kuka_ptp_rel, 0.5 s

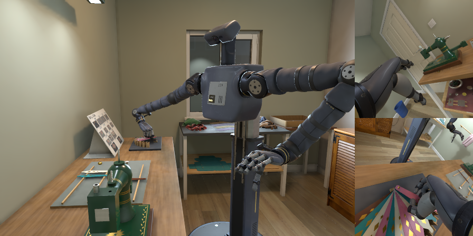R joints -32 70 20 55 102 -103 -140, 177 -647 46, -11 -1 -99, -15 99 1, 8, tips 18 30 107, 18 61 109, 6 44 70, -10 40 62, -21 40 56. L joints -13 98 -66 132 -77 -77 145, 337 379 152, 72 0 -70, -70 0 -72, 96, tips 15 12 123, 21 -106 124, 4 -106 125, -13 -107 122, -28 -104 102. Torso joints 710. Base. Camera 900 829 459, -54 -83 -16, -83 55 -1

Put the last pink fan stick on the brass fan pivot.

R: PTP_REL {A1 -0.82, A2 -0.12, A3 0.76, A4 0.48, A5 0.04, A6 0.05, A7 0.16}
R: GRIP(5.3)
